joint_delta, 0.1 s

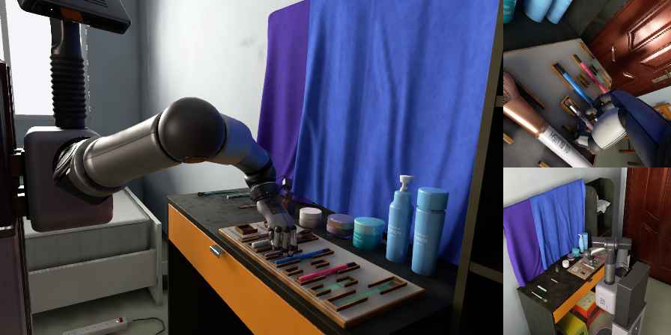R joints 141 62 32 121 -100 -100 140, 404 -322 763, 0 1 -100, -6 -100 -1, 8, tips 15 25 90, 15 55 92, 5 36 61, -8 34 54. Torso joints 557. Base. Camera 6 -849 1061, 51 84 -18, 86 -51 3

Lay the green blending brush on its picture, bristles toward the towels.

R511501502500507491494501t500500500i500500500m500501501r500500501
